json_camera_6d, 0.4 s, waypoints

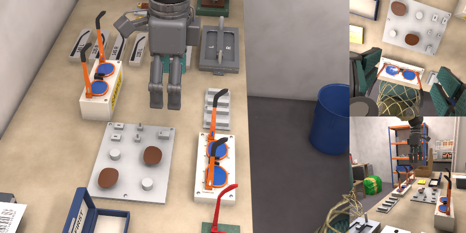R -11 -56 730, -2 73 68, 10 -68 73, 90. Camera 684, 2 -73 -69
{"arm": {"position": [-0.011, -0.056, 0.730], "rotation": [-0.995, -0.083, 0.064, 0.103, -0.679, 0.727], "gripper": 0.090}}

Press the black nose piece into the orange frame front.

{"done": true}
